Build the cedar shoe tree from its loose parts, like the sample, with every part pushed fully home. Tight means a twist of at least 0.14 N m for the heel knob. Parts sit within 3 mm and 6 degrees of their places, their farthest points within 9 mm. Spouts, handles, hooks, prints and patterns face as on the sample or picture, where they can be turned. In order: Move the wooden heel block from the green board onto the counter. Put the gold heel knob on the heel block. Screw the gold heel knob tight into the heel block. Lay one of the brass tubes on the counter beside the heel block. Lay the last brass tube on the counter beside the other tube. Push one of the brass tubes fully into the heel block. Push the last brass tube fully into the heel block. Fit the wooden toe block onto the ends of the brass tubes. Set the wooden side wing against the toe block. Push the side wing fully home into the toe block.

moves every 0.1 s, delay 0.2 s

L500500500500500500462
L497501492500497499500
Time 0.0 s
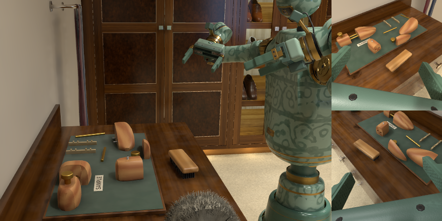C515 R528551599452551429413479544110e557552704 L553534488418543539552527581110e629576462

L492504480501493497500
R501499500 L486508466502488496500
L481510456502484495500
L479511451503482494500
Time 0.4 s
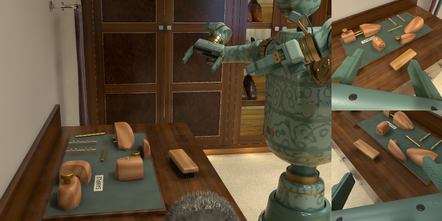C515 R528551599452551429413479544110e557552704 L551536483417545533547524585072e629576461

L479512449503481494500
L479512449503481495500
L479511448504481495500e495488495
L479511449504481495500
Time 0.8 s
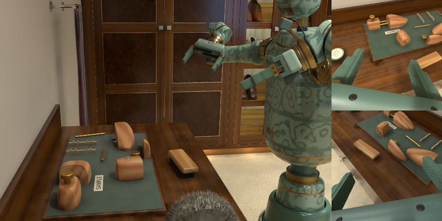C515 R529551599452551429413479544110e557552704 L541541462415551514526517595072e631571459

L479511449504481495500
L480511449505481496500
L480511449505481496500
L480512450505482497500e485482496
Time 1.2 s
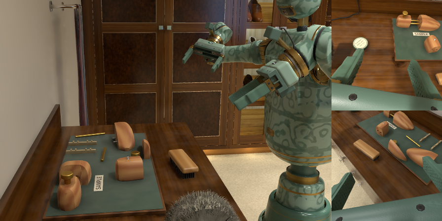C515 R528551599452551429413479544110e557552704 L533545443418557498504510599072e629565457

L481513451505482497500e477487498
L484515461504485498500
L489518475502489499500
L495515487501494499500
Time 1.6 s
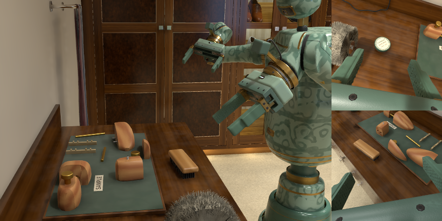C515 R528551599452551429413479544110e557552704 L524552420425563480476502597072e622557455

L499507495
hold
hold
hold
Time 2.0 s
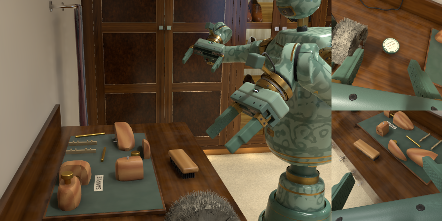C515 R529551599452551429413479544110e557552704 L522557415427564476469500595072e618558456

L500499500
B500499500
B502494500
B505486499
B508476499
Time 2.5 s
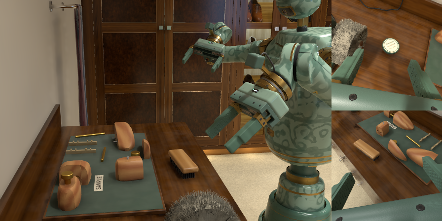C515 R528551599452551429413479544110e557552704 L521557415427564476469500595072e618558456

B510466499
B512458499
B515450498
B517445497
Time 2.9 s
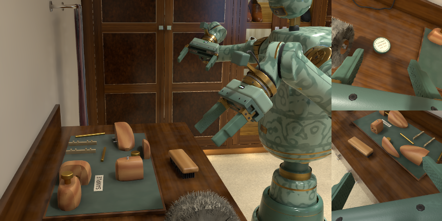C515 R524551608452551429413479544110e553552713 L517557424427564476469500595072e613558465

B519439497
B520436498
B520434498
B520435497
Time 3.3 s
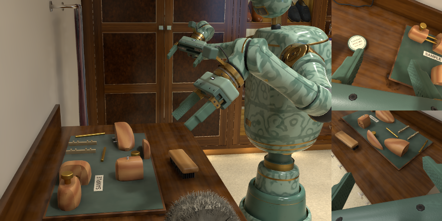C515 R513551634451551429413479545110e544552736 L504557450427564477470500595072e602558487

B520435497
B519438497
B518442498
B516448498
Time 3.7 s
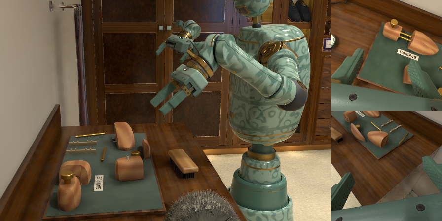C515 R501551662451551429413479545110e533552763 L490557478427564477471501596072e589558514

B514454498
B511463498
B509470499
B506480499
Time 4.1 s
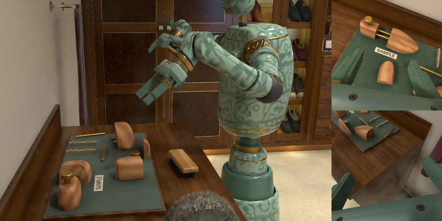C515 R492551683451551430414480546110e524552786 L480556500427564477471501596072e579558536

B503490500
hold
hold
hold
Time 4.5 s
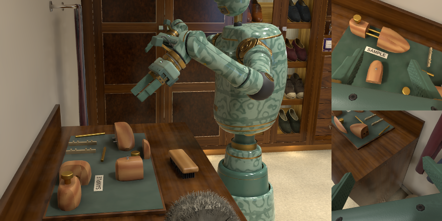C515 R489551691450551430414480546110e521552795 L477556507427564477471501596072e574558545

hold
hold
R500503500 L500503500e503498498
R500509499e497514498 L500510499e508497496
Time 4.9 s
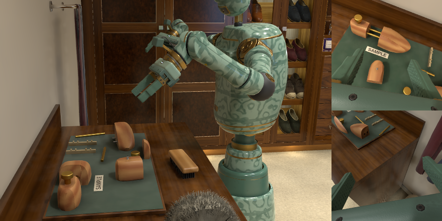C515 R489551690450551430414479546110e521552795 L477556506427564478471501596072e575558545

R499517500e495523497 L500518500e510501495
R499524500500500499500e495528498 L499524501500500499500e511504495
R498526500e494531497 L499527501e510506496
R497525499500500499500e493529497 L501522499e508507496
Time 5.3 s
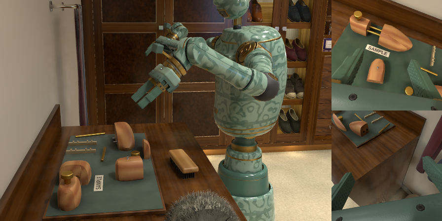C515 R489556690450551430414480546110e520557794 L477562506427565477471501596072e577557543

R496526499500500498500e493527498 L501521500e507508497
R494527500501500498500e494526499 L501520500e507505497
R494527500501500498500e494525499 L501520500e508500498
R495526499500500498500e494523499 L501518500e509489499
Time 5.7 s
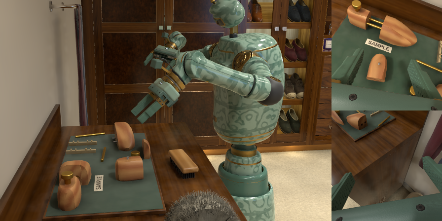C515 R487568690452552430413482546110e517570793 L477573506427565477471501596072e581560541

R495527499500500498500e494524500 L501519501e509480501
R495526500500500498500e493524499 L501517501e506483503
R496518500500500498500e492519498 L502509500501500501500e504491503
L502502500e504494503
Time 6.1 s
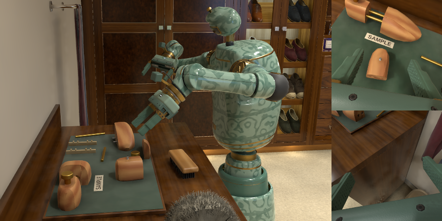C515 R485580689453554430413484546110e514580793 L477581506427565477471502596072e584557541

Le501496501
hold
hold
L500501500
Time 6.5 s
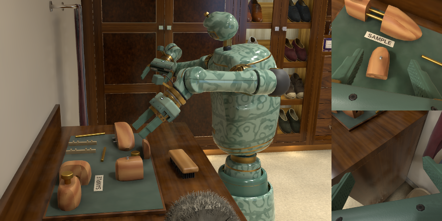C515 R484582689454555430412485546110e512585792 L477582506427564478471500596072e586553542

R500499498500498500460
R500496490501493499460
R500494481501488497460
R499493476501484496500
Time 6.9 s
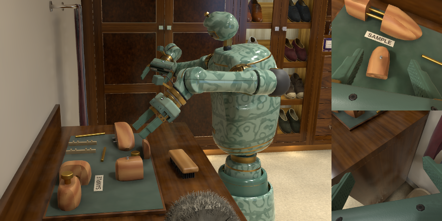C515 R484582689456555429411485544110e512585792 L477582506427564478471500596072e586553542

R499493474501482496500
R500492474501482497460
R500491474502482497480
R500492475502482497500
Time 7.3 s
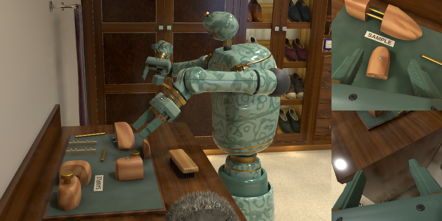C515 R483579678477558422403490521059e505584784 L477582506427564478471501596072e586553542

R500491474502482497500
R500492475502482497500
R500492475503482497500
R499494475503482498500
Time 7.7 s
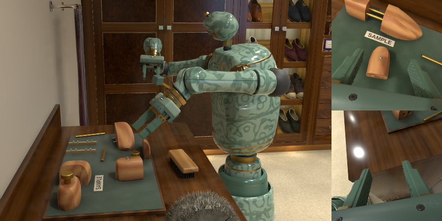C515 R483576667501561421400494494050e497581772 L477582506427565478471501596072e586553542

R499497477502483498500
R500505483502487498500
R500510490501492499500
R500507496
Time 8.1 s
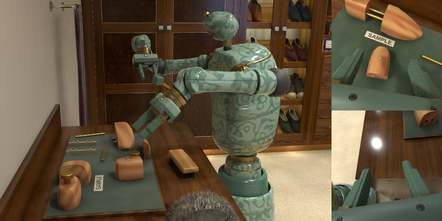C515 R482575657524564427405499468050e491576757 L477582506427565478471500596072e586553542

hold
R501499500500500501500
hold
hold
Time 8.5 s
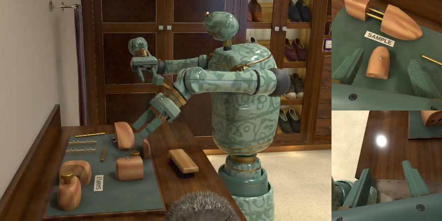C515 R482577655528564428407500464050e490576754 L477582506427565478471500596072e586554542

R500500501 L498510498
L496521495
R500500500 L494530494500499500500
L493532496
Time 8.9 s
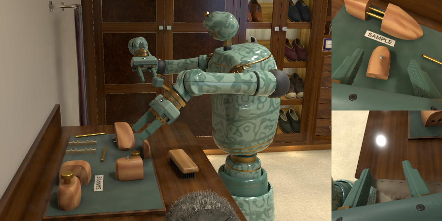C515 R482577655527564429407499464050e490576754 L477585506427565478471500596072e585554542

L493533498
L493532498500500501500
L491530497
L489527496
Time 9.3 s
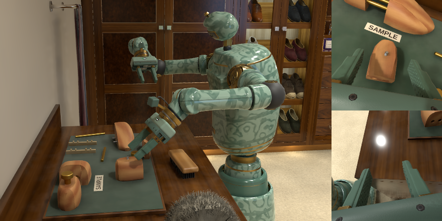C515 R482577655527564429407499464050e490576754 L473599504427565477471500596072e582563541

L488522497
L490514498
L495507499
hold
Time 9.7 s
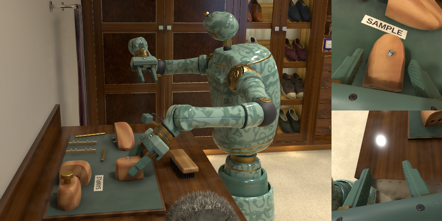C515 R482577655527564429407500464050e490576754 L469609502427564478471500596072e577578541

hold
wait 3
L502499500
hold
L501498500
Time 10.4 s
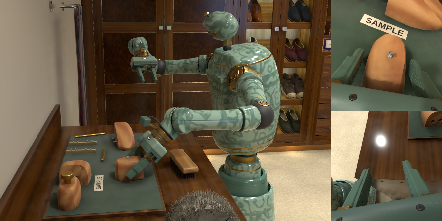C515 R482577655527564429407500464050e490576754 L468611502427564477471500596072e575581542

hold
hold
L501500500500500500460
L501499500500500500460
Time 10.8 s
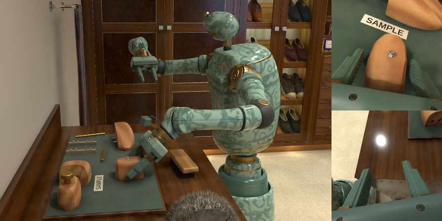C515 R482577655527564429407500464050e490576754 L468611502427564477471500596072e576580542

L500499500500500500460
L500499500500500500490
L500497501500500500490
L501488501500500500490
